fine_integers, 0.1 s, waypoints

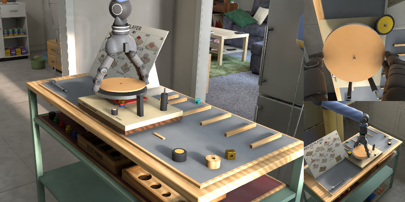R 803 -466 119, -2 -1 -100, -99 14 1, 152, tips 0 -97 174, 15 95 176, -15 94 176. Base. Camera 1515 589 500, -59 -73 -33, -78 62 3
80269,-46564,11915,20497,-23569,-36,15230,0,-9741,17362,1517,9489,17573,-1517,9447,17565,0,0,0

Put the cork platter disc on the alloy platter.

80232,-46589,11982,20504,-23577,-26,15230,0,-8842,17759,1517,8994,17770,-1517,8768,17855,0,83,-2
